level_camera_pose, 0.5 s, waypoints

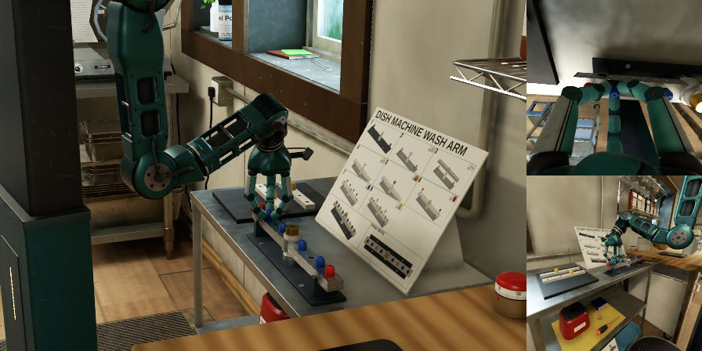R 18 550 1522, 0 100 0, -9 0 -100, 11, tips 0 -14 151, 12 7 151, -12 7 151. Base. Camera 621, 0 29 96, 100 -1 0
R505637631500600500491500400011t500500500i500500500m500500500 B500500500

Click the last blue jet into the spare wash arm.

R505641631500600500491500400000t500518489i476486482m525486482
